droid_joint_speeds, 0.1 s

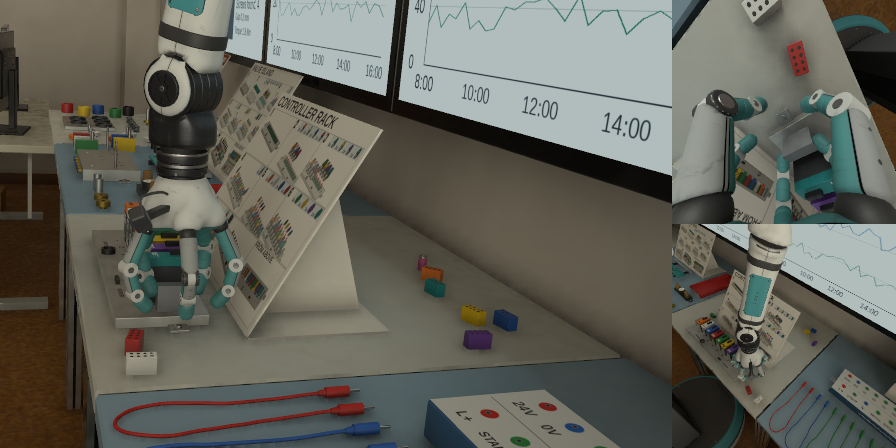R joints 52 78 112 -9 -11 -135, 263 -249 826, 3 1 -100, -3 100 1, 75, tips 0 -45 146, 42 -14 147, 28 36 147, -28 36 147, -42 -14 147. Torso joints 983. Base. Camera 124 -1185 1160, 32 92 -24, 95 -31 9

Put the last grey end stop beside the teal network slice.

[0.02, -0.01, -0.03, -0.03, 0.04, 0.01, 0.62, 0.000, -0.018, 0.002, 0.027, -0.008, -0.001, 0.010, 0.020, 0.000, -0.010, 0.020, 0.000, -0.017, -0.008, -0.001, 0.001, 0.000, 0.000, 0.00]
